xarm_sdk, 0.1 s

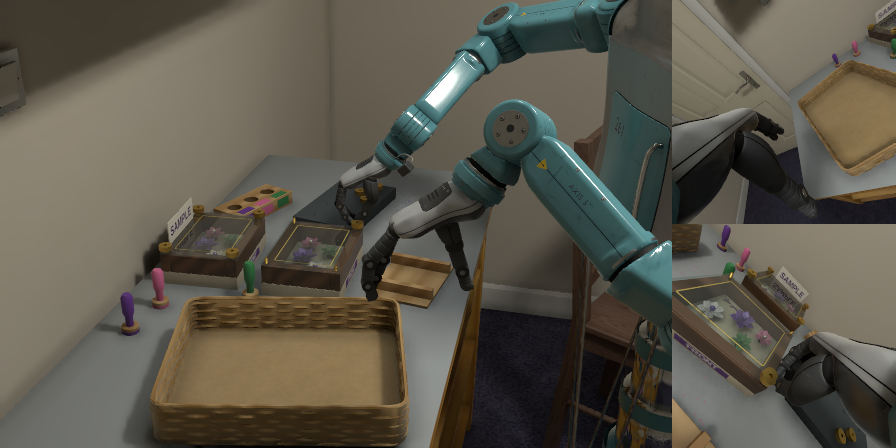R 487 -400 858, 0 -1 -100, 95 -32 0, 0, tips 15 47 119, 23 60 123, 6 56 121. L 478 233 1056, 0 0 -100, -100 0 0, 96, tips 15 12 123, 21 -106 124, 4 -106 125. Base. Camera 647 1108 1547, -7 -91 -42, -100 8 -1
right.set_servo_cartesian([486.8, -399.7, 858.0, 179.9, 0.5, 71.2])
right.set_gripper_position(0)
right.move_thumb(15.1, 47.4, 118.7)
right.move_index(22.6, 60.2, 123.1)
right.move_middle(5.7, 56.5, 121.4)
left.set_servo_cartesian([478.0, 232.9, 1056.4, -180.0, 0.0, -90.0])
left.set_gripper_position(850)
left.move_thumb(15.2, 12.0, 123.1)
left.move_index(21.2, -105.7, 124.2)
left.move_middle(4.1, -106.2, 125.3)
base.move(0.0, 0.0, 0.0)

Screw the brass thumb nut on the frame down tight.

right.set_servo_cartesian([488.6, -399.0, 858.5, 179.9, 0.3, 70.7])
right.move_thumb(17.1, 52.0, 117.4)
right.move_index(22.6, 56.5, 122.7)
right.move_middle(5.7, 53.1, 121.6)
left.set_servo_cartesian([478.2, 233.1, 1056.1, -180.0, 0.0, -90.0])
